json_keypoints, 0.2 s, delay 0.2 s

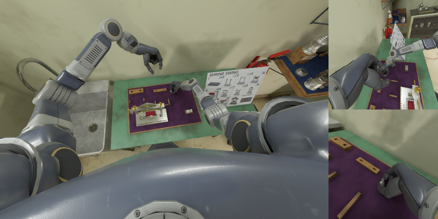R 571 -145 30, -11 41 -91, 97 26 0, 6, tips 15 30 124, 16 59 126, 7 44 65, -9 41 57, -21 40 52. L 498 -31 387, -37 -21 -91, -50 87 0, 20, tips 15 -23 125, 15 -71 125, 6 -43 74, -10 -40 66, -22 -39 59. Base. Head -9 67. Camera 92 -9 824, 38 -6 -92, -15 -99 0
{"right": {"points": [584.8, -193.3, 139.2, 558.7, -148.0, 30.4, 584.2, -141.1, 30.4], "thumb": [14.9, 30.3, 124.3], "index": [15.6, 59.5, 125.5], "middle": [6.5, 43.9, 65.4], "ring": [-9.5, 40.8, 57.2], "little": [-21.3, 40.3, 52.4]}, "left": {"points": [542.2, -5.9, 495.9, 488.2, -13.9, 387.2, 507.9, -48.1, 387.1], "thumb": [14.7, -22.7, 124.6], "index": [14.9, -70.9, 125.3], "middle": [6.2, -43.4, 73.9], "ring": [-9.9, -39.9, 65.9], "little": [-21.6, -39.2, 59.5]}, "base": [0.0, 0.0, 0.000], "head": [-0.154, 1.174]}

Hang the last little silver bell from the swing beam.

{"right": {"points": [564.6, -189.6, 175.4, 540.7, -145.3, 66.0, 560.2, -141.2, 65.2], "thumb": [15.9, 38.3, 122.3], "index": [16.6, 52.0, 123.5], "middle": [6.5, 45.0, 62.6], "ring": [-10.0, 41.4, 56.5], "little": [-21.2, 40.8, 51.9]}, "left": {"points": [542.3, -6.2, 495.6, 488.2, -14.0, 387.0, 508.1, -48.6, 386.9], "thumb": [14.6, -22.7, 124.6], "index": [14.7, -70.5, 125.3], "middle": [6.1, -43.6, 74.2], "ring": [-10.0, -39.8, 65.8], "little": [-21.3, -39.2, 59.5]}, "base": [0.1, 0.0, 0.000], "head": [-0.154, 1.173]}
